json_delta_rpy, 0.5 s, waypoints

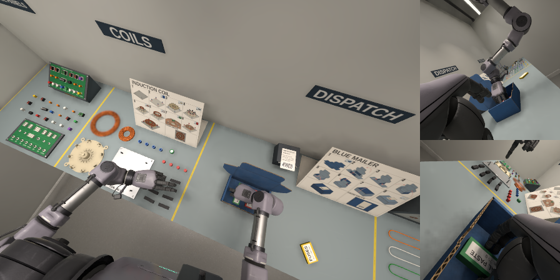R 292 -120 881, 9 2 -100, 10 99 3, 47, tips 15 16 124, 23 78 125, 5 78 125, -11 41 65, -27 38 58. L 218 236 1023, 9 -55 -83, -15 82 -56, 96, tips 15 12 123, 26 -105 124, 5 -106 125, -11 -40 66, -27 -37 60. Base. Camera 214 16 1788, 35 10 -93, 28 -96 0

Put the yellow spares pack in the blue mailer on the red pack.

{"right": {"position": {"x": -4.9, "y": -28.9, "z": 76.5}, "rotation": {"roll": 0.8, "pitch": -0.2, "yaw": 0.5}, "grip": 0.56, "thumb": {"thumb_x": 0.0, "thumb_y": -5.0, "thumb_z": 0.0}, "index": {"index_x": 0.0, "index_y": 5.0, "index_z": 0.0}, "middle": {"middle_x": 0.0, "middle_y": 5.0, "middle_z": 0.0}, "ring": {"ring_x": -0.1, "ring_y": -0.7, "ring_z": 1.5}, "little": {"little_x": -0.2, "little_y": -0.3, "little_z": 1.3}}, "left": {"position": {"x": 0.0, "y": -0.1, "z": 0.0}, "thumb": {"thumb_x": 0.4, "thumb_y": 0.3, "thumb_z": 0.4}, "index": {"index_x": -0.4, "index_y": 0.0, "index_z": 0.1}, "middle": {"middle_x": 0.0, "middle_y": 0.6, "middle_z": 0.4}, "ring": {"ring_x": 0.1, "ring_y": -0.1, "ring_z": -0.3}, "little": {"little_x": 0.2, "little_y": -0.3, "little_z": 0.4}}, "base": {"forward": 0.0, "left": -0.1, "turn_left": 0.0}}
